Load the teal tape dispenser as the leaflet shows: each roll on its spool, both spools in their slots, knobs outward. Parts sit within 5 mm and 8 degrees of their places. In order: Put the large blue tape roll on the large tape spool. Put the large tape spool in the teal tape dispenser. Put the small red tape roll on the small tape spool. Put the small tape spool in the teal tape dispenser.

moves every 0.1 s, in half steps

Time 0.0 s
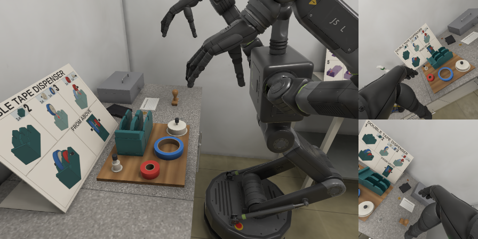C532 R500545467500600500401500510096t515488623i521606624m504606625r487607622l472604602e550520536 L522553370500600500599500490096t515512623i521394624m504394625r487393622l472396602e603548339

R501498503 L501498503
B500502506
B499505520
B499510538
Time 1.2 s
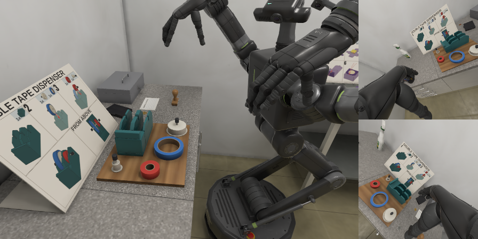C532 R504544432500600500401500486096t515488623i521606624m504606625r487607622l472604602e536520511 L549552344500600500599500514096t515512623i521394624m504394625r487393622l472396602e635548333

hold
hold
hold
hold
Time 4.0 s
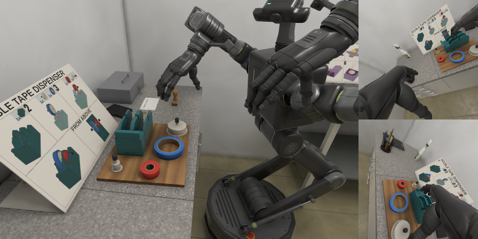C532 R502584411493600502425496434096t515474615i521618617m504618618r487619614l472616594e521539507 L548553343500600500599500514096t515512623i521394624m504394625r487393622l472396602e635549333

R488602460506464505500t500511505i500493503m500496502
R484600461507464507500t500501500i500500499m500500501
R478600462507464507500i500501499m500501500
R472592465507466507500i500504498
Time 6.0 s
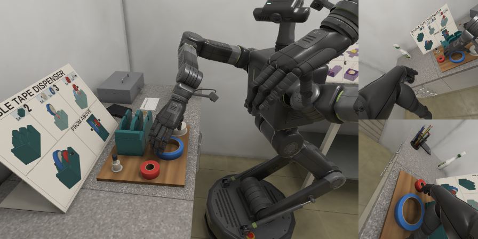C532 R493618397484598508456500410096t515476616i521618617m504618618r487619614l472616594e513561495 L548553343500600500599500514096t515512623i521394624m504394625r487393622l472396602e635548333

R501532499t500504503i500496503m500494503r500495503l500495504
R503538500i500494504m500494504r500495503l500495504
R501530501t500504502i500493504m500494503r500495503l500495504
Ri500494504m500495503r500496503l500495504
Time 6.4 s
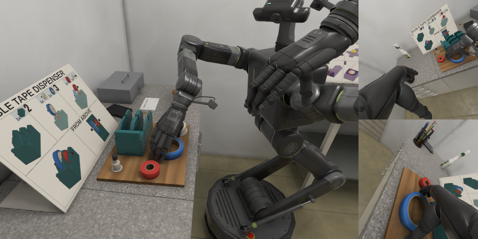C532 R493625397485598508457500410096t515480619i521611622m504611623r488613618l472609599e512565494 L548553343500600500599500514096t515512623i521394624m504394625r487393622l472396602e635548333

R501504501t500502501i500493503m500495503r500496503
Rt500502501i500493503m500495502r500495503l500494504
Rt500504502i500499500m500495501r500494502
Rt500505503m500495501r500494501l500496502
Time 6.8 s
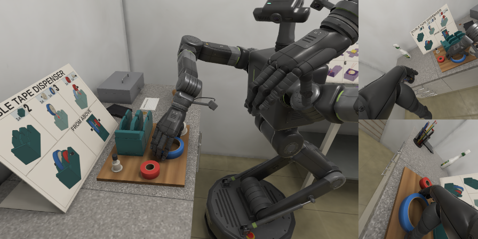C532 R493625397484598508457500410096t515484621i521605624m504605625r488606621l472602603e512565494 L548553343500600500599500514096t515512623i521394624m504394625r487393622l472396602e635548333

Rm500495500r500495500l501496502
Rt500500499m500495500r500495500
R500500503m500496500r500495500l500501499
Rm500495500r500494500l500502499
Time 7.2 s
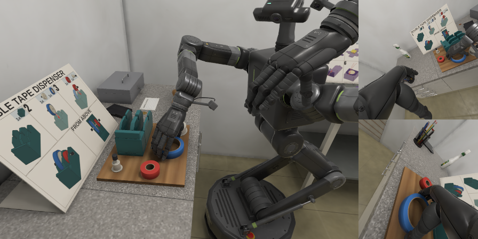C532 R493625397484598508457500410096t515483620i521605624m504600625r488601621l472600605e512565494 L548553343500600500599500514096t515512623i521394624m504394625r487393622l472396602e635548333

Rm500495500r500495500
Ri500498501m499500500r500498500
Rt500507502i500496501l500495503
Rt500513504i500494502m500499500
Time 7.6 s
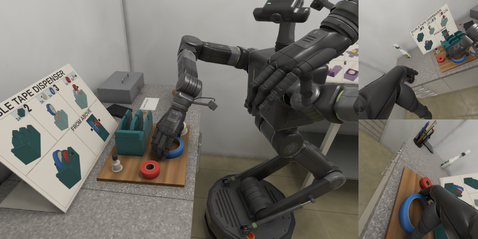C532 R493626397484598508457500410096t515483620i521603625m504599625r488597621l472601604e512565494 L548553343500600500599500514096t515512623i521394624m504394625r487393622l472396602e635548333

R502494504t500514504m501496500
R503478505i500494502m501493500r500499500
R506458511i500491502r500498500
R511434526501500501500r500497501
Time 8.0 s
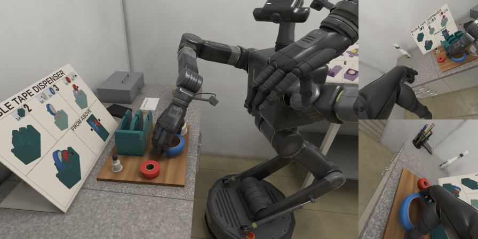C532 R493620398484598508457500410096t516487622i521602625m504600625r488597621l472597606e512563495 L548553343500600500599500514096t515512623i521394624m504394625r487393622l472396602e635548333

R516422549503500503500t498509502m500492500
R514424571
R509440589501498501500
R510468600e504476595
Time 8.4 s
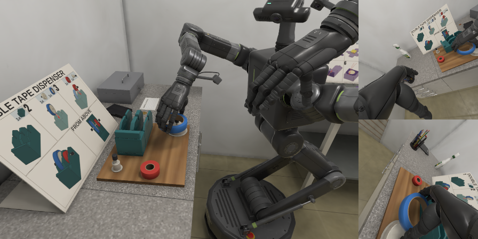C532 R496608410483598509457500410096t516487622i521601625m504600625r488597622l472597606e513554508 L548553343500600500599500514096t515512623i521394624m504394625r487393622l472396602e635548333

R513496603499500499500e505490593
R516528581498502496500
R517544553t496509502i499494502m501491501r500498500
R511542523500500497500
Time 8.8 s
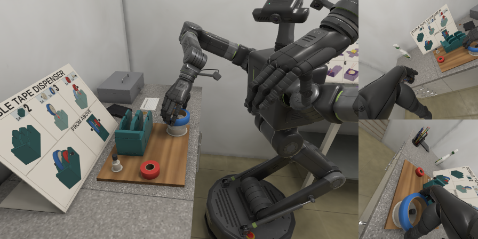C532 R499611427484598508457500410096t516487622i521602625m504600625r488597622l472597606e514555524 L548553343500600500599500514096t515512623i521394624m504394625r487393622l472396602e635549333

R505528507
R501514501
R500506503
R502502504
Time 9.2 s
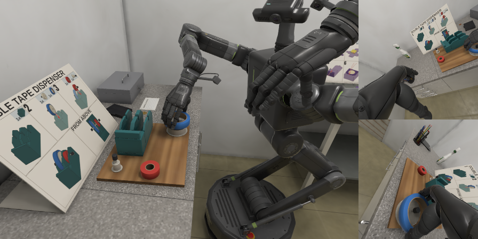C532 R499616427484598508457500410096t514485622i521602625m504600626r488597622l472597606e513557525 L548553343500600500599500514096t515512623i521394624m504394625r487393622l472396602e635549333

R500502503t499510502m500493500
hold
hold
hold
R501506499501500499500
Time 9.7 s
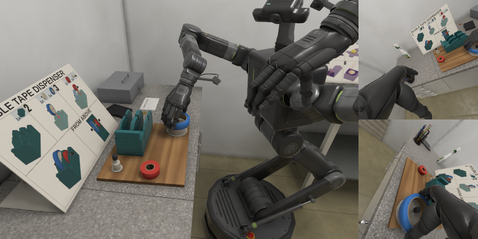C532 R499616427484598508457500410096t514486622i521603625m504600625r487597622l472597606e513558524 L548553343500600500599500514096t515512623i521394624m504394625r487393622l472396602e635549333

R502514494
R504522496500500497500
R501524499
R500526503500500500500t500509502
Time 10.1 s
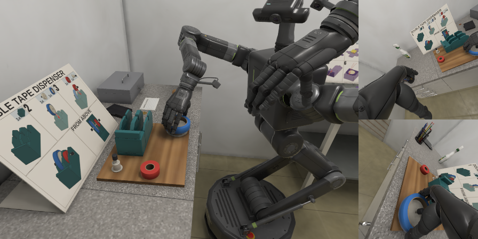C532 R500620426486599508457501410096t514486622i521603625m504600625r487597622l472597606e512560523 L548553343500600500599500514096t515512623i521394624m504394625r487393622l472396602e635549333

R500524503
R500516503
R501508501
hold
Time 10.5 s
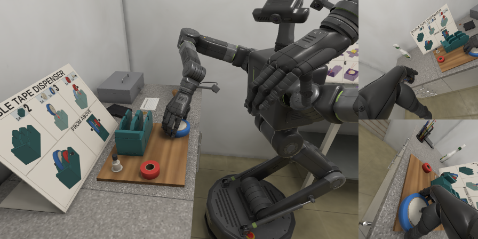C532 R500624426486599508457501410096t515486622i521603625m504600625r487597622l472597606e511562523 L548553343500600500599500514096t515512623i521394624m504394625r487393622l472396602e635549333

hold
R500498503
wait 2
R500500503t499504501i500496501m500496500r500499500
Rt499500500i500501500m500500501r500501500
R501488501t500499500m500501500l500501500
R501474501t500499500i500501500m500502500r500502500l500502499
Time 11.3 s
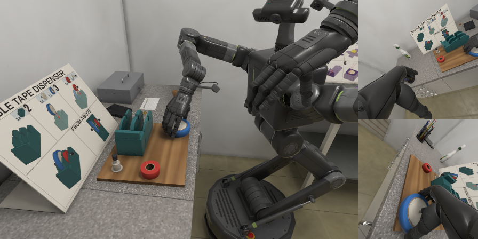C532 R500623426486599508457501410096t515483621i521603625m504601626r487597622l472597606e511562523 L548553343500600500599500514096t515512623i521394624m504394625r487393622l472396602e635549333

R500460503t500499500i500502499m500502500r500503500l500502499
R500456503t500497499i500505498m500505500r500506500l500505497
R500464503t500495497i500510494m500510497r500514497l500509495
R501474501t500497497i500508495m500509496
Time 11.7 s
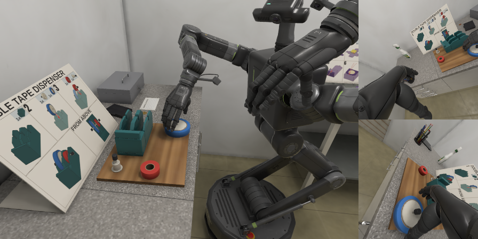C532 R500616426486599508457501410096t515479620i521610622m504608624r487608621l473602604e513558523 L548553343500600500599500514096t515512623i521394624m504394625r487393622l472396602e635549333

R500486503t500500499i500504498r500508497l500507496
Rl500504497
Rl500504497
R501498501t500501500l499504497
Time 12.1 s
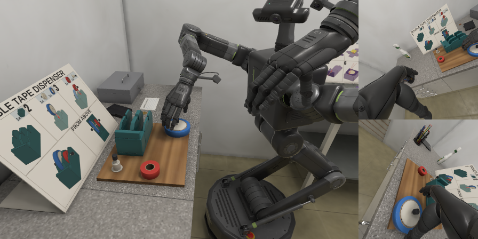C532 R500615427486599508457501410096t515481620i521612621m504612622r487612618l473605601e513557523 L548553343500600500599500514096t515512623i521394624m504394625r487393622l472396602e635549333

hold
Rt500501500l499504497
Rt500502501i501498501m501500501r500492502l500501499
Rt500504502i502496502m501498502r500459499l501482506
Rt500505503i502495503m502495503r502433473l504447498
